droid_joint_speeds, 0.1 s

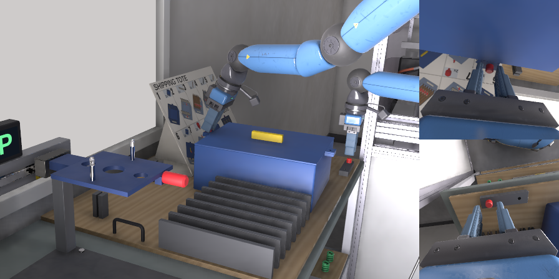R joints -5 5 85 0 -90 -14, 467 -185 72, 0 0 -100, -32 95 0, 32. L joints -5 41 43 -10 -63 27, 738 194 164, 37 13 -92, -33 95 0, 27. Torso joints 825. Base. Camera -178 1218 549, 64 -71 -30, -74 -67 3

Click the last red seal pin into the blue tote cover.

[0.02, 0.03, -0.28, 0.00, 0.25, -0.02, 0.66, 0.00, 0.02, -0.04, 0.00, 0.02, 0.00, 0.72, 0.000, 0.000, 0.000, 0.00]
